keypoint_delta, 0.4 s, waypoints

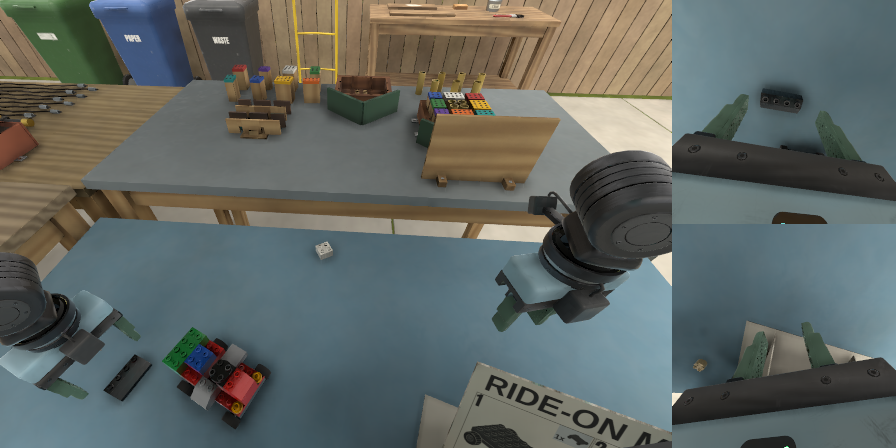R 252 376 188, 0 100 0, 98 0 17, 45. L -370 492 171, 1 100 1, 41 -1 91, 86. Base. Head -7 46. Camera 1298, 0 72 70, 100 0 0

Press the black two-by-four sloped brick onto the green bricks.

R499500501501501499501501499 L498518494499500500501500500 B500500500 E501500
